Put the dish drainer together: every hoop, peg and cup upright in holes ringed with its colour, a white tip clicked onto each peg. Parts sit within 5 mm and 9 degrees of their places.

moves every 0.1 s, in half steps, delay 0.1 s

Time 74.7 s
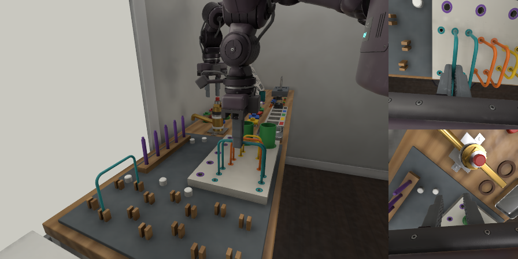C519 R516537455500600499595500532031e588445454 L524552362500600500544500590004e502445301

L504510498
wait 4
L501500497
hold
hold
L500500496500500500510
L500500496500500500508
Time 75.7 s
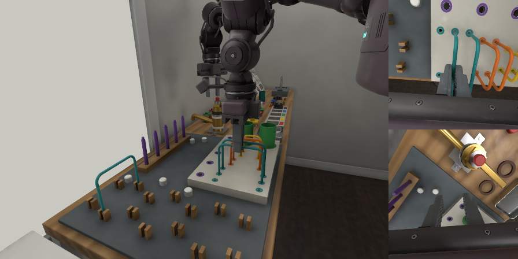C519 R517537455500600499595500532031e588445454 L524554362500600500544500590004e501447302

L501500497
hold
hold
hold
L501488497
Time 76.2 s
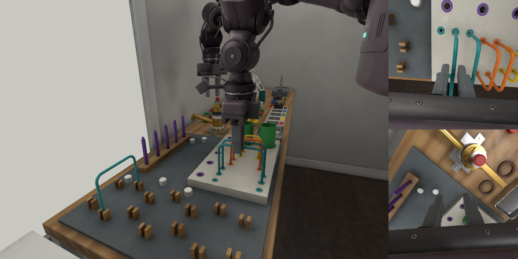C519 R516537455500600499595500532031e588445454 L524554362500600500544500590012e501447302

L501470497
L496452497501498502513
L490436494500492500500
L471440492500480500500
L445466487500464500500
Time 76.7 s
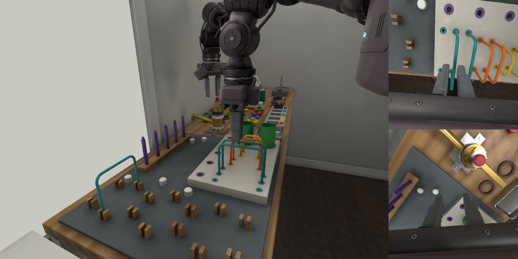C519 R517537455500600499595500532031e588445454 L523544361500600501541500591015e503442297

L424488482499452498500e498502465
L416502479499446498500
L414506480500444500500
L412506479501444502500
L412504479501444502500
